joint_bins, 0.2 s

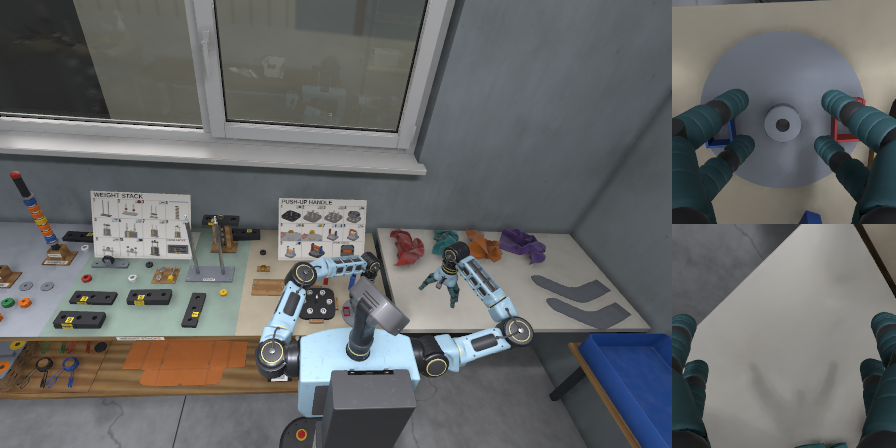R joints -21 99 43 113 -73 106 161, 378 -382 207, -1 0 -100, 65 76 -1, 112, tips 19 -66 131, 19 66 131, -19 66 131, -19 -66 131. L joints 102 -10 -108 62 -59 83 154, 420 -108 62, -21 1 -98, 4 100 0, 47, tips 19 32 131, 19 -31 131, -19 -30 131, -19 31 131. Torso joints 538. Base. Camera -457 186 1236, 76 -12 -64, -7 -99 10

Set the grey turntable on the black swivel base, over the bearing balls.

128 128 128 128 128 128 128 255 128 128 128 128 128 128 128 128 128 128 128 128 127 128 128 127 130 127 131 136 128 134 129 128 120 129 128 119 129 128 136 129 128 128 128 128
